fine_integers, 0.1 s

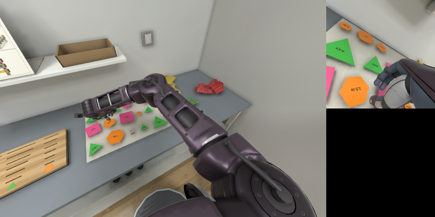R 600 47 83, 3 2 -100, 93 -37 2, 18, tips 12 24 105, 20 54 105, 5 55 105, -8 34 56, -18 33 50. Base. Head -28 47. Camera 122 -38 561, 60 -32 -73, -47 -88 0
60009,4662,8288,-26018,-17569,-508,1799,1234,2388,10475,2020,5424,10515,504,5470,10533,-842,3381,5563,-1800,3273,4996,0,0,0,-4893,8188

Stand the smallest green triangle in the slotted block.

59265,3588,8128,-25563,-17744,-119,1752,1246,2383,10473,2018,5430,10514,502,5477,10530,-843,3380,5573,-1741,3279,4919,6,12,2,-4909,8191
